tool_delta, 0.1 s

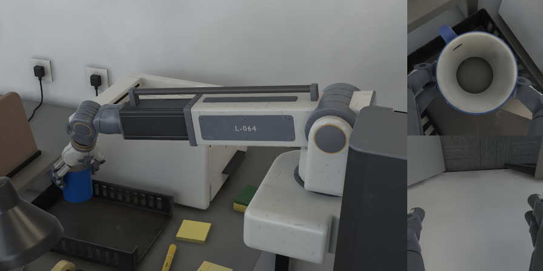R 630 515 1540, 0 100 0, -93 0 37, 126, tips 0 -75 146, 12 74 147, -12 74 147. L -329 819 1329, -27 87 42, 85 1 53, 69, tips 0 45 145, 12 -43 146, -12 -41 146. Camera 962, 0 47 88, 100 0 0

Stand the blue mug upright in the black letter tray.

R500500500 L476487538497500505485t500474496i500519498m500520497
